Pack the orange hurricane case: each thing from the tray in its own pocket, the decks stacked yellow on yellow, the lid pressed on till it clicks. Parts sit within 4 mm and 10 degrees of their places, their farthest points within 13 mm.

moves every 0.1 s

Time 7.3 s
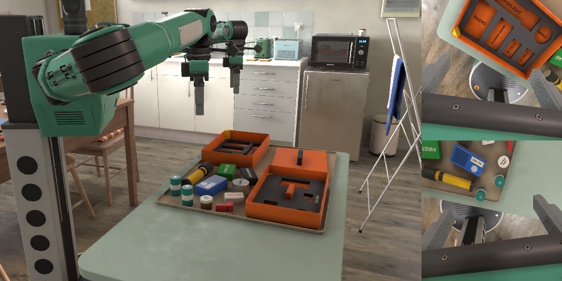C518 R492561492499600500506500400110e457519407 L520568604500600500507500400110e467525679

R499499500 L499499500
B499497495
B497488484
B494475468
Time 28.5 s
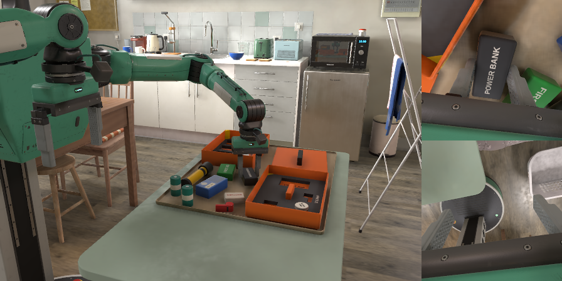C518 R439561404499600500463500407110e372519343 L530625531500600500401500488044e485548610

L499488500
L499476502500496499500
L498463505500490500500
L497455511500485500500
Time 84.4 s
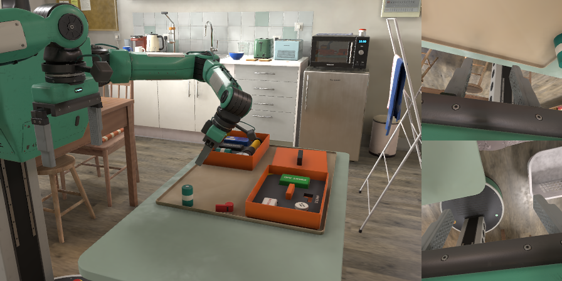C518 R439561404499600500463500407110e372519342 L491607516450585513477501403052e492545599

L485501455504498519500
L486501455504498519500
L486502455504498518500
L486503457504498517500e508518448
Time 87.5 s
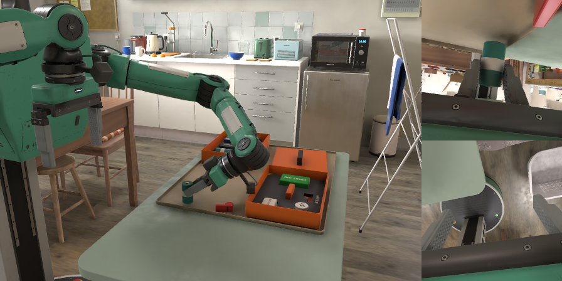C518 R439561404499600500463500407110e372519342 L484617488421560516481500402031e499562564

L502468513497502486500e504469521
L505469522496502483500e501469531
L508474530496501483500e497473538
L509481536496501483500e493477543
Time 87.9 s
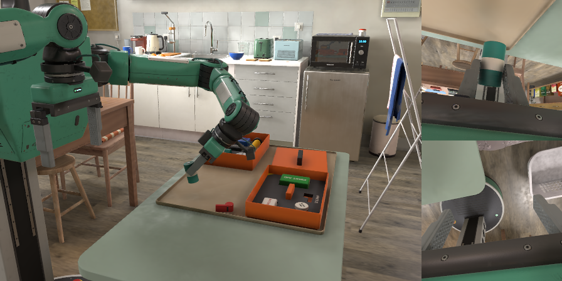C518 R439561404499600500463500407110e372519342 L486605498439578514479500402031e499549577

L510486538495502482500e490481543
L510490539495502482500e487484543
L510493539496502482500e484485545
L510494540496502482500
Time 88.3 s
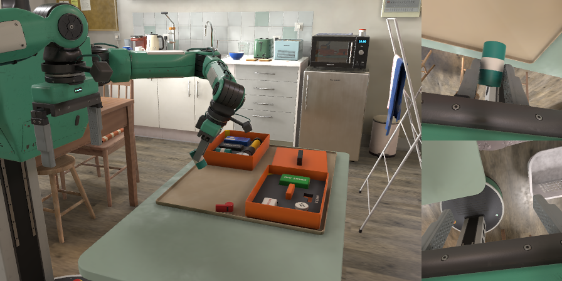C518 R439561404499600500463500407110e372519342 L490602514462592510476500403031e493542596

L510495540495502482500
L510497540495502482500
L510498539495502482500
L510499539495502482500
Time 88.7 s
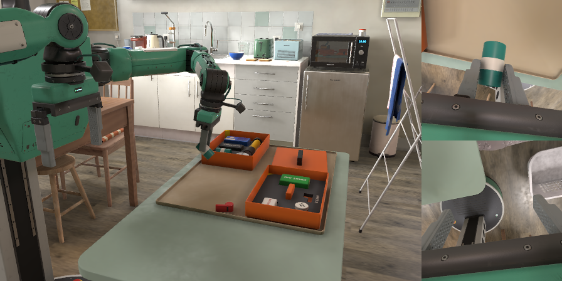C518 R439561404499600500463500407110e372519342 L494601529485599504473500404031e481539616

L510499539495502482500
L510500540495502482500
L510501540494501482500
L509502539494501482500
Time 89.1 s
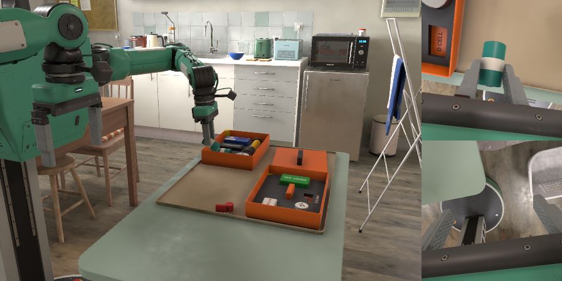C518 R439561405499600500463500407110e372519342 L499602548515599496471500404031e463540635

L509502539494502482500
L510504539494502482500
L510507538494501482500
L509511536494501483500
